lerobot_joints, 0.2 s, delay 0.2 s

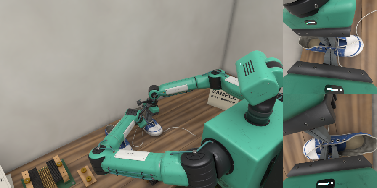R joints 80 14 -98 68 -88 65 -37, 684 5 64, 1 24 -97, 100 -1 1, 12. L joints 69 32 -87 88 -103 42 -44, 679 38 73, 30 -56 -77, -93 2 -37, 1. Torso joints 639. Base. Camera -200 650 1073, 67 -46 -59, -58 -81 -3
{"right_j1.pos": 79.6, "right_j2.pos": 14.3, "right_j3.pos": -97.7, "right_j4.pos": 68.2, "right_j5.pos": -87.9, "right_j6.pos": 64.9, "right_j7.pos": -37.0, "right_grip.pos": 11, "left_j1.pos": 68.6, "left_j2.pos": 32.3, "left_j3.pos": -87.2, "left_j4.pos": 87.8, "left_j5.pos": -103.1, "left_j6.pos": 41.6, "left_j7.pos": -43.8, "left_grip.pos": 1, "t1.pos": 638.9, "forward.pos": 0.0, "left.pos": 0.0, "turn_left.pos": 0.0}

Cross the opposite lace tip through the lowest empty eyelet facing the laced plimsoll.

{"right_j1.pos": 79.5, "right_j2.pos": 14.3, "right_j3.pos": -97.7, "right_j4.pos": 68.2, "right_j5.pos": -87.9, "right_j6.pos": 64.8, "right_j7.pos": -37.0, "right_grip.pos": 0, "left_j1.pos": 68.6, "left_j2.pos": 32.2, "left_j3.pos": -87.2, "left_j4.pos": 87.7, "left_j5.pos": -103.2, "left_j6.pos": 41.6, "left_j7.pos": -43.8, "left_grip.pos": 0, "t1.pos": 638.8, "forward.pos": 0.0, "left.pos": 0.0, "turn_left.pos": 0.0}
